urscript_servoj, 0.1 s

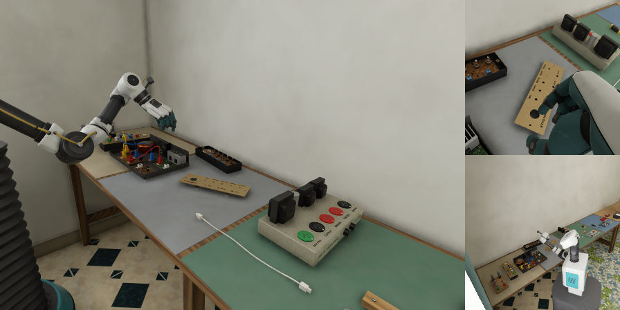R joints 36 34 94 -6 -105 83, 515 -531 233, 35 -4 -94, -4 -100 2, 18, tips 15 24 124, 15 70 125, 7 43 74, -10 40 66, -21 39 60. Torso joints 322. Base. Camera -415 -1092 522, 90 26 -35, 30 -95 5
servoj([0.6269, 0.5909, 1.6441, -0.1081, -1.8286, 1.4456])
rq_move(208)
set_thumb([0.015, 0.024, 0.124])
set_index([0.015, 0.070, 0.125])
set_middle([0.007, 0.043, 0.074])
set_ring([-0.010, 0.040, 0.066])
set_little([-0.021, 0.039, 0.060])
set_torso([0.322])
set_base([0.000, 0.000, 0.0000])

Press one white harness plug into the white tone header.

servoj([0.6268, 0.5927, 1.6462, -0.1050, -1.8325, 1.4456])
rq_move(209)
set_thumb([0.015, 0.023, 0.124])
set_index([0.015, 0.069, 0.125])
set_little([-0.021, 0.039, 0.059])
set_base([-0.006, -0.032, -0.0272])
